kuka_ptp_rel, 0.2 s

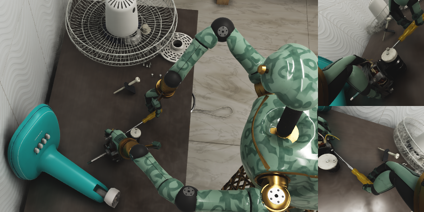R joints 130 31 30 106 98 43 -70, 424 -169 51, -14 39 -91, 68 -63 -37, 11, tips 13 26 105, 17 49 106, 3 49 105. L joints 92 10 73 62 92 29 -172, 532 -37 48, 14 -10 -99, -68 72 -17, 71, tips 4 1 103, 19 -84 106, 3 -81 105. Torso joints 568. Camera 373 714 1615, 2 -50 -86, -100 -9 3

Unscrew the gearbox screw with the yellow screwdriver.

R: PTP_REL {A1 -7.56, A2 6.14, A3 7.21, A4 -11.79, A5 16.39, A6 6.36, A7 -20.36}
R: GRIP(0.5)
L: PTP_REL {A1 -0.04, A2 0.04, A3 0.03, A4 -0.05, A5 0.06, A6 0.01, A7 -0.13}
L: GRIP(55.9)
